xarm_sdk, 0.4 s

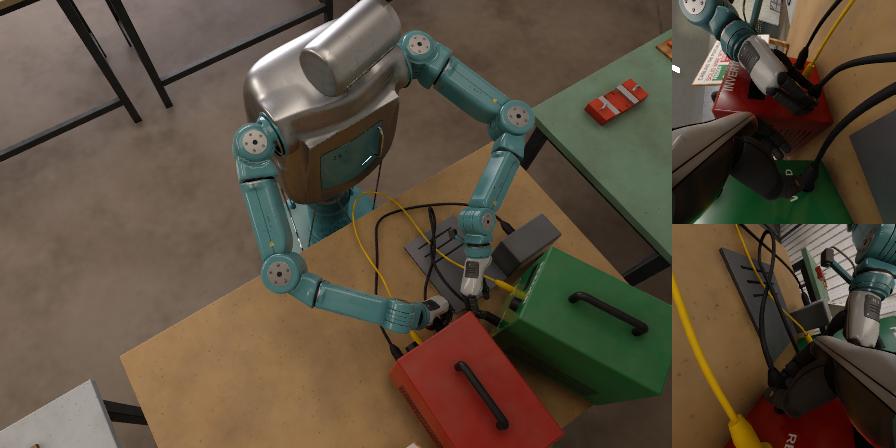R 624 -69 65, 40 5 -92, -12 99 0, 15, tips 23 33 123, 17 64 125, 4 62 125. L 652 45 109, 60 15 -78, -44 88 -17, 37, tips 15 -21 124, 21 -73 125, 4 -72 125. Base. Camera 720 -438 1334, -35 23 -91, 57 82 -1
right.set_servo_cartesian([623.7, -69.1, 65.4, 179.8, 23.5, -173.4])
right.set_gripper_position(130)
right.move_thumb(22.8, 33.3, 122.9)
right.move_index(16.7, 64.2, 125.5)
right.move_middle(4.5, 61.9, 125.0)
left.set_servo_cartesian([651.7, 45.1, 109.3, -167.5, 36.5, -146.1])
left.set_gripper_position(324)
left.move_thumb(15.1, -20.9, 124.3)
left.move_index(21.1, -72.6, 125.4)
left.move_middle(3.7, -72.4, 125.2)
base.move(0.0, 0.0, 0.0)

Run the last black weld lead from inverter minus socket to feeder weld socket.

right.set_servo_cartesian([620.2, -69.0, 65.2, 180.0, 24.2, -174.5])
right.set_gripper_position(4)
right.move_thumb(19.1, 64.0, 108.6)
right.move_index(19.9, 39.3, 115.4)
right.move_middle(5.2, 49.0, 119.3)
left.set_servo_cartesian([653.2, 44.7, 108.0, -167.7, 36.5, -146.1])
left.set_gripper_position(328)
left.move_thumb(15.2, -20.2, 124.8)
left.move_index(20.4, -72.5, 125.5)
left.move_middle(3.7, -72.3, 125.2)
base.move(0.3, -0.1, 0.0)
